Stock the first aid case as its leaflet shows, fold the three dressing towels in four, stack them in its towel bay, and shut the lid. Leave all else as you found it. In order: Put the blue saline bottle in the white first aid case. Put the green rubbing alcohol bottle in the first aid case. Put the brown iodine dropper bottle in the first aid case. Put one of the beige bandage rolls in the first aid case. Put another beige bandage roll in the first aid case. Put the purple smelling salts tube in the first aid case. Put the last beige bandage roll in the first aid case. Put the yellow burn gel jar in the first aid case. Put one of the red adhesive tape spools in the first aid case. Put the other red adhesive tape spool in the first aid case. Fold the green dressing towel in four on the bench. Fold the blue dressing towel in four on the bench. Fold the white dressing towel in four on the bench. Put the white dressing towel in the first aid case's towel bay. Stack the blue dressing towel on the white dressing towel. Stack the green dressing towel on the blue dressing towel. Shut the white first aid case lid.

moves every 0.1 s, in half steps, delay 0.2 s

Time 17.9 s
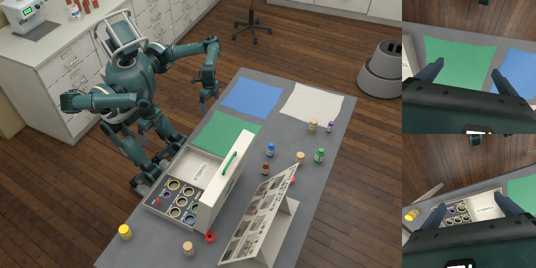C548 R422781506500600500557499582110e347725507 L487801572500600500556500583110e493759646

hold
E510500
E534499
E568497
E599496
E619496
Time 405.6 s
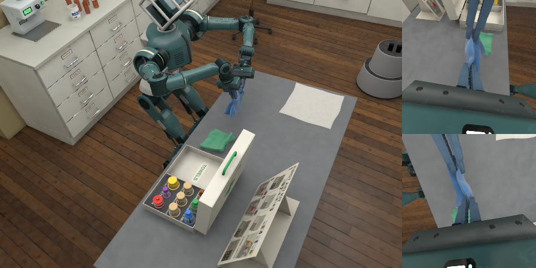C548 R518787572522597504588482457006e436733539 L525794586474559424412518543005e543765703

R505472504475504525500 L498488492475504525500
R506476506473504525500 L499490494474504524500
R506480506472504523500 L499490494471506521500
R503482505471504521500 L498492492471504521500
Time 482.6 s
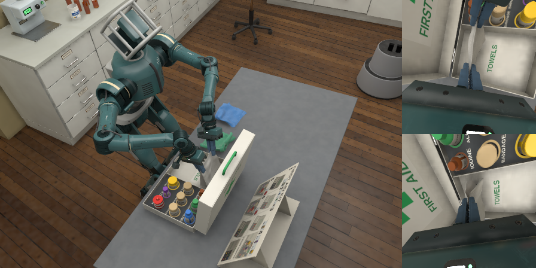C548 R476806473534594492418533547004e383748472 L487806494506586449418533547004e488757597

R468520516499500498500 L471518519
R471518514 L472518516499500498500
R473518513 L474520515499500498500
R477520513 L478520515
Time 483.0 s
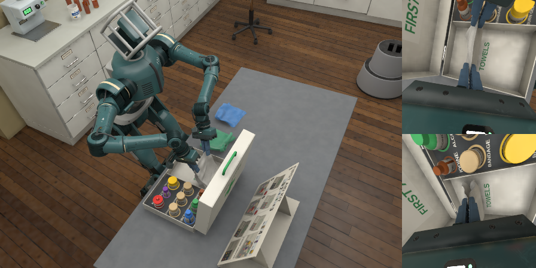C548 R469810477535593492419534547004e376750471 L480810498506586449418534547004e490758599

R477522513499500498500 L478522515
R476522511 L478522515499500498500
R476522511 L477522513
R477522513497500499500 L480522514
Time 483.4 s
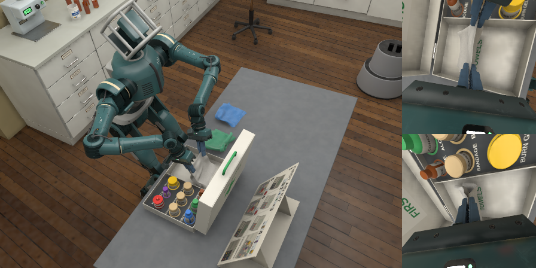C548 R463815480536593492419535546004e370753471 L474816501507585448419535546004e492759601

R477522513 L480522514501498497500
R476522511 L477522513
R478522510499500498500 L477522513499500498500
R478522510 L480522514
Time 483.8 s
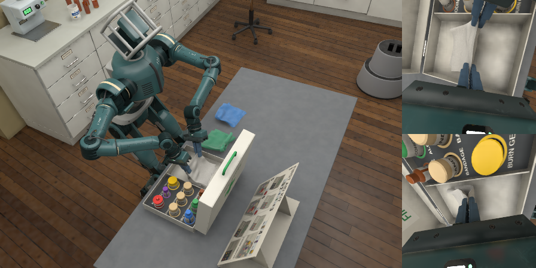C548 R459819483536593491419536546004e367754471 L470820503509585448419536546004e492760601

R476522511 L480522514499500498500
R478520510499502498500 L481520511
R482518508 L483518510499500498500
R484516509e489500501 L485518511
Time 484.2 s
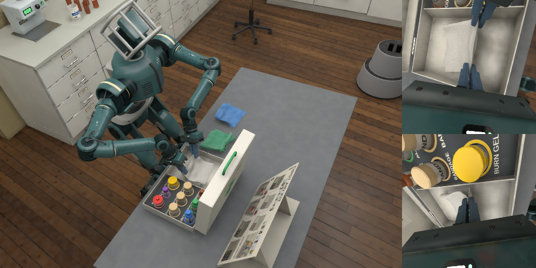C548 R454825485538592491419538546004e362757471 L465825506509585447419537546004e492763601

R484516509497500499500e489498501 L487516510499500498500
R485514506 L486514508e498498497
R487512505499500498500 L486514508501500497500e497500495
R487510505e491504500 L488508507e499500498
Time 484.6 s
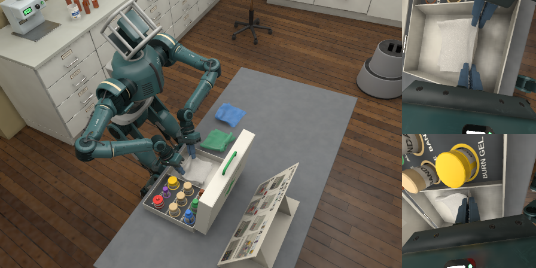C548 R450828487539592490420539545004e359757472 L462829508510584447419538545004e492764601

R487508505 L491508508
R490506503 L492506507
R492506502 L493506504
hold
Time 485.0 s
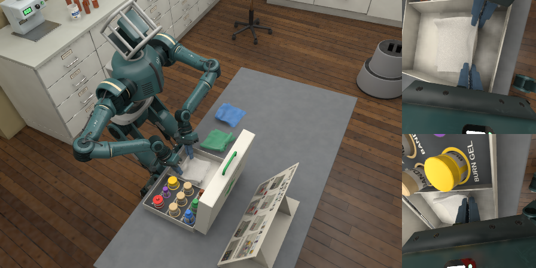C548 R448830489539591490420539545004e357758472 L459831510511584447420539545004e491765601

L499500503
hold
hold
hold
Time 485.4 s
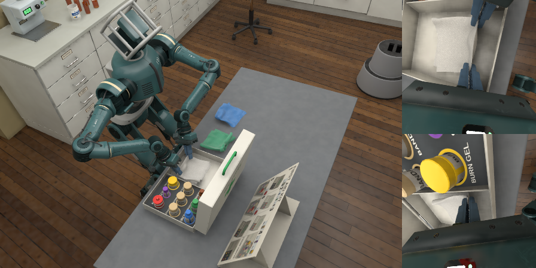C548 R447830489539591490420539546004e357758472 L459831510511584447420539546004e491765601

R500500500500500500509 L503500501500500500509
hold
R502500499500500500510 L503500501500500500510
R503498498498500501505 L502500499500500500504
R503498498 L503498498
R503498498500500500500
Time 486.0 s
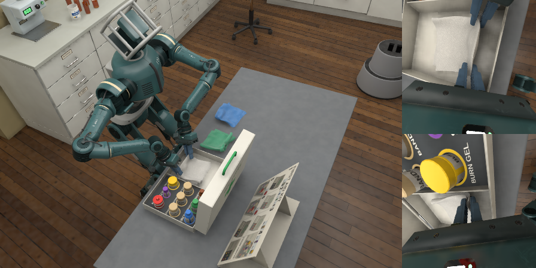C548 R447831489539591490420539546015e357758472 L459831510511584447420539545015e491765601

R503498498500500500509 L503498498500500500508
hold
hold
hold
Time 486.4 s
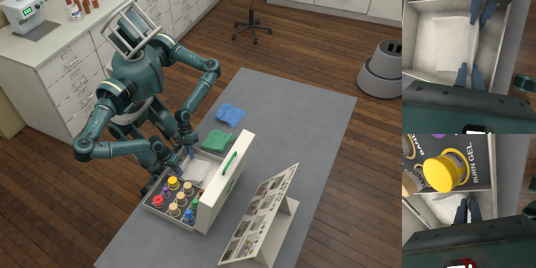C548 R448830488539592490420539545016e358758472 L460830510511584447420539546017e491765601

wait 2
R500494500 L501494502
R497488502 L500490504
R494484501 L499484510
R492480502 L498480513
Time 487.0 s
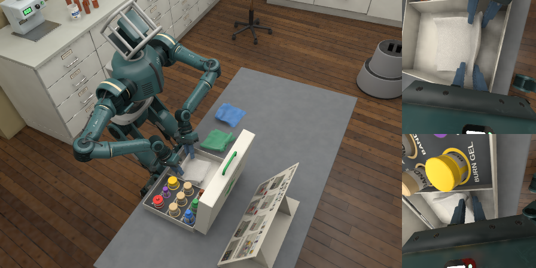C548 R448829488539592489420539545018e357758472 L460829510510584447420539546017e492764601

R489474504 L496478514
R487472505 L496476516
R485472506 L494472517
R487468510501500502506 L494468522500500500506
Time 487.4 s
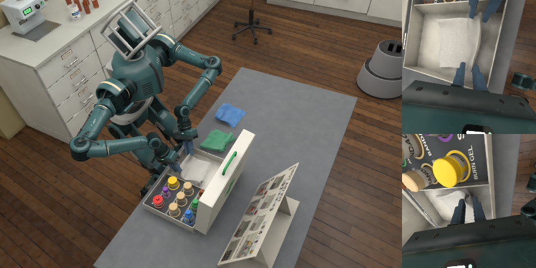C548 R446824489539591489420539545018e354758473 L459825513510584447420539546017e493762603

R496454521506500506500 L497458527504500507500
R503442533510500513510 L502444531510500513508
R508438539510500517500 L506438535511500515500
R514440545510500517503e555462492 L510440542509500516503
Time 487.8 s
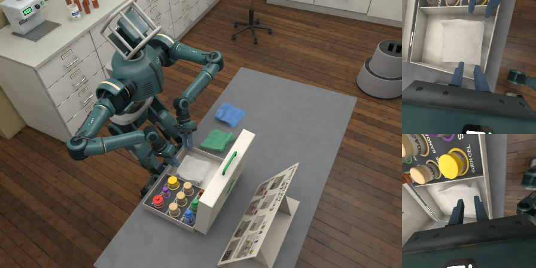C548 R444815492536593492419536546028e352757473 L458817518508585449418535546028e496757607

R526456561508500514500e572456493 L524456558508500514500
R539476577506500510500 L537476573506500510500
R549490585506500506500 L544488581505500509500
R551496589506500506504 L546494584504500507504
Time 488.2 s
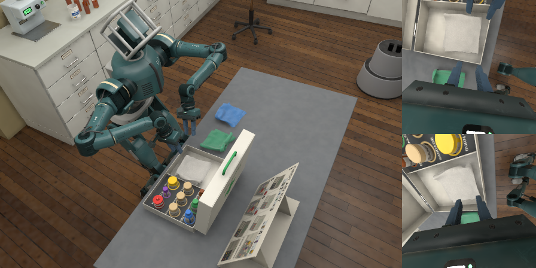C548 R449804506524597498415522548032e370747471 L463805531498589454415523548032e502751622

R551498589504500507500 L547496586504502507500e518502596
R551496589504500507500e605472527 L549498585506502506500e511500600
R548496588506500506500e599476536 L549498585506500506500e505502598
R548498588505498504504e595482542 L549498585504500507504
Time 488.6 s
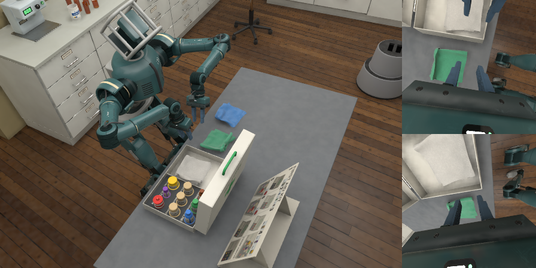C548 R460803526519598500414516549036e394741476 L474804550493590457414517549036e507752643

R548500588505498504500e587456556 L547498582504500507500
R547502586506500506500e579422577 L543502579506500506500
R540508574505500504500e564424581 L537510569505500504500
R532516560504498502500e551452570 L529518555503500505500
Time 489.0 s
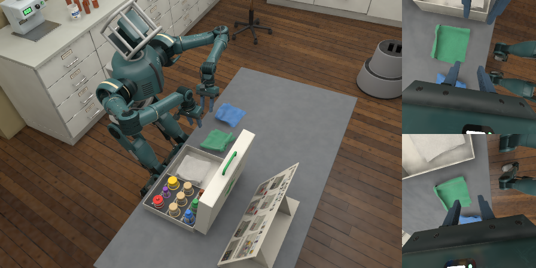C548 R469803543515599503414511549040e409735484 L483803567489591459414512549040e506753660

R530520557505500504500e547474563 L525522548503500505500
R527520556503500505500e546490557 L525522548505500504500
R528522558502500503500e545498555 L526522550
R529522555504500502500e542508550 L525522548502500503500
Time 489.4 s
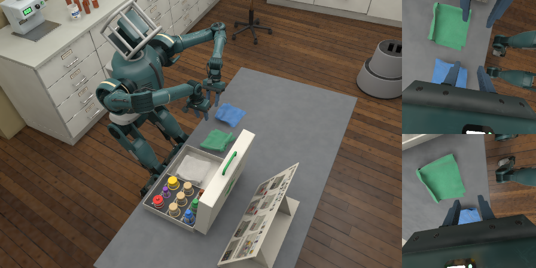C548 R477807558510599505413506550040e425723504 L490808581485591462413507550040e501757677

R529522555505500504500e540516546 L523522549503500505500
R529522555503500505500e539522544 L525522548503500505500
R526520554502500503500 L524522546503500505500
R524520551502500503500 L523520544
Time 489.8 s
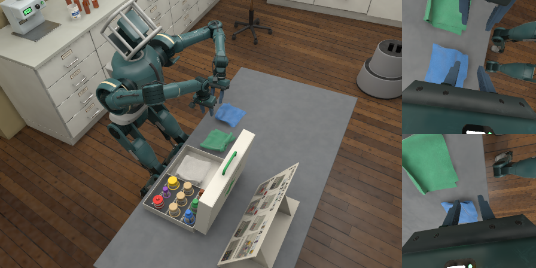C548 R484812571507599508413503550040e435726515 L495812592482591463413503550040e497759687

R521516541 L518516536503500501500
R515512531503500501500 L515512526504500502500
R509506516 L508506514
L502502503500500500500
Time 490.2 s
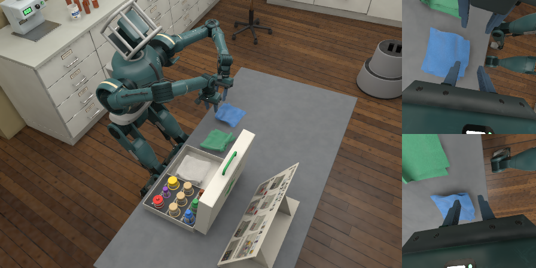C548 R489816580505599509413500550040e440731523 L500816600480591465413500550040e493761692

hold
hold
R504506502499498498500 L503508501497500499500
R507516505499496498503 L506516503496498500503
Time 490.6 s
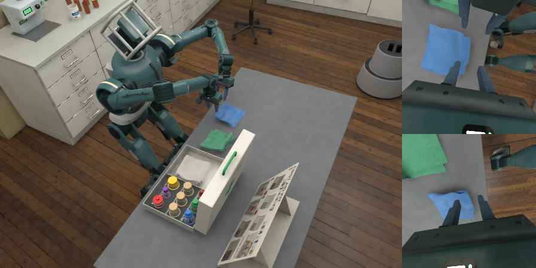C548 R489816580505599509413500550040e441732523 L500816600480591465413500550040e493761692

R509524508498496497500 L508524507495498499500
R513530511499496494505 L510530506492500498500
R514534513498496492500 L510534506489500497500
R515534510498496492500 L513534506491498496500
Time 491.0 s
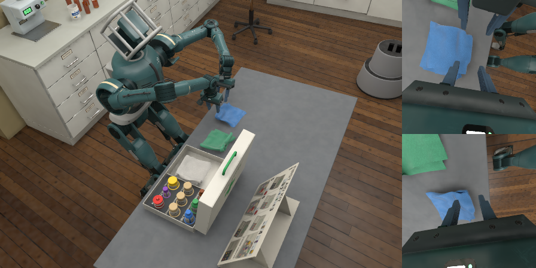C548 R491821582508599508412503547045e443734525 L501821601481590460413503549043e491763695

R511526507 L509528504495498499500
R506520503499498498500 L504520502
R503516501 L502514499
R500514500 L500514500
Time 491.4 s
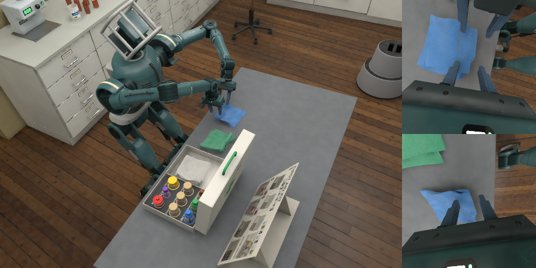C548 R494827584511599507411507545045e445737528 L503828602482588456413507548043e490764696

R500514500 L500514500
R500516500 L502514499
R502516499 L502514499
R502514499 L500514500
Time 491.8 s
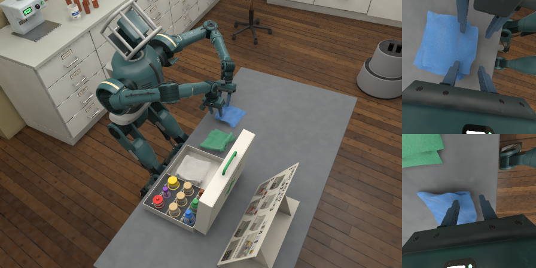C548 R494831584512599507411507545045e445739529 L504831602482588456413507548043e490765696

R500512500 L500514500
R500512500 L500514500
R500510500 L500510500
R500508500 L500508500
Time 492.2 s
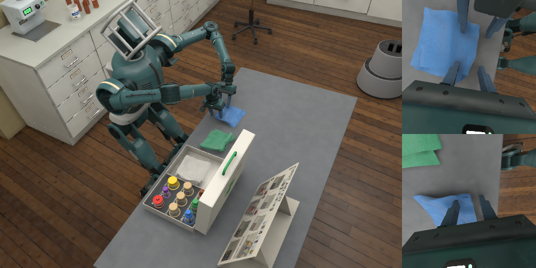C548 R494833584512599507411507545045e446741529 L504834602483588456413507548043e490766695

L500506500500500500500
hold
R500502500
hold
R502502499500500500489 L498504501501500502491
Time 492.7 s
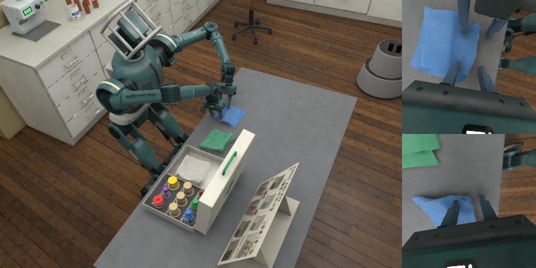C548 R494834584512599507411507545045e446741530 L504834602483588455413508548043e490766695

R505502497 L502504499
R509504495500500500485 L507504496501500502481
R510502494 L510506497
R509502492501500502490 L510506497501500502487
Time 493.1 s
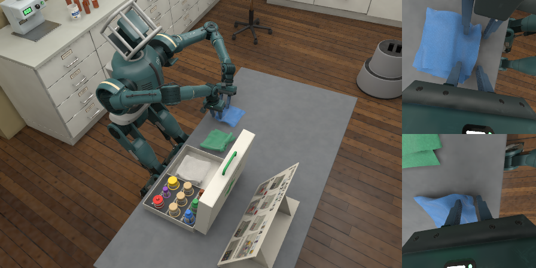C548 R495835583512599507411507545026e446742530 L505834601483588455412508548026e491767695

R511504491500500500490 L509504495
R510504494500500500492 L509506495503500501492
R510504494500502500493 L510506497502500499493e507494492
R509504495 L508506498
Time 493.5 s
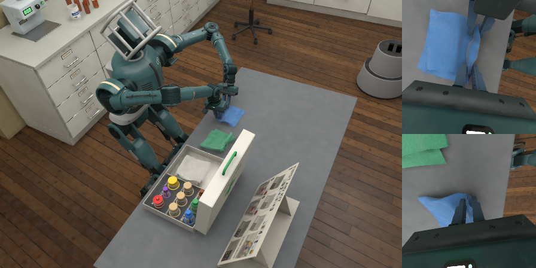C548 R497834582512599508411507544008e446743529 L507834600483588455412507548007e492767693

hold
R502502499
L500504500
hold
hold
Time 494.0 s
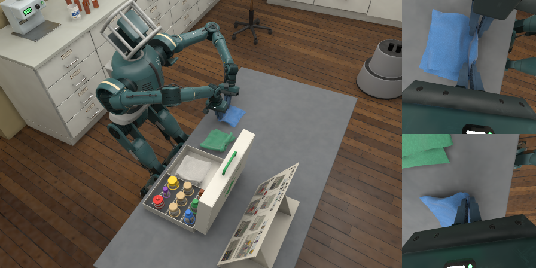C548 R498834582512599507411507545007e446743529 L508834600483588455413507548006e492766692

R502496499 L502500499
R503490498 L502494499
R503484498 L502486499
R502478499 L502478499499500498490
R502474499499498498500 L503474498
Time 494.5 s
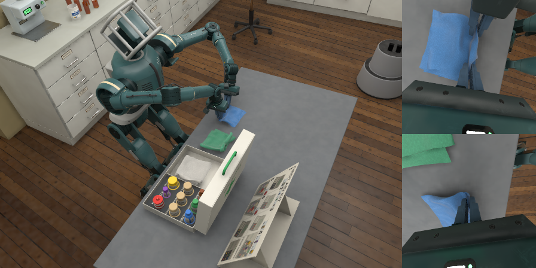C548 R498832581512599507411507545006e446742529 L508832600483588456413507548005e492765692

R503474498 L503474498
R506474494499500498500 L506474494499500498500
R507470492 L508470493
R510464490499500498500 L510466490499500498500
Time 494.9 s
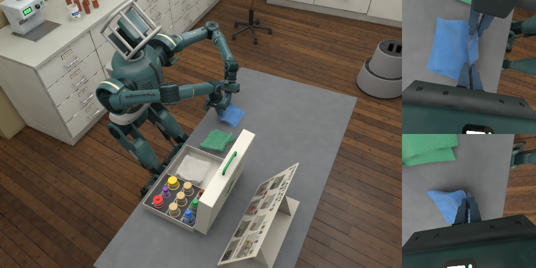C548 R499827581513599507411509545006e445739528 L509827599484588455413508548004e492764693

R512462489499500498500 L512464489499500498500
R514462485499500498500 L513462486499500498500
R514462485499500498500 L514460485498500497500
R514462485499500498500 L514462485
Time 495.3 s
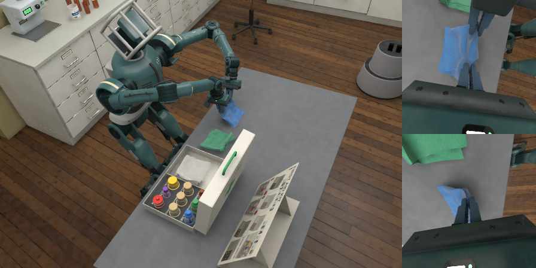C548 R502818578514599506411510545006e443735526 L511819596485588455413510548004e493762691

R512462484498500497500 L512462484499500498500
R510460481 L510458481498500497500
R508458477499500498500 L509456479
R508454474499500498500 L508456477499500498500
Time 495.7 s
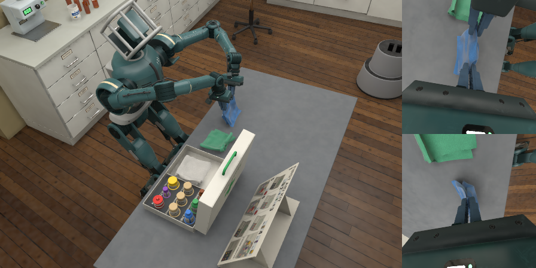C548 R504811575516599505411512544006e442732525 L514811593486588454413512548004e495761689

R505454472497500499500 L506454474e512480477
R503454473499500498500 L503454473499500498500e512480477
R505454472499500498500 L503454473498500497500e510480478
R503456473499500498500 L503456473
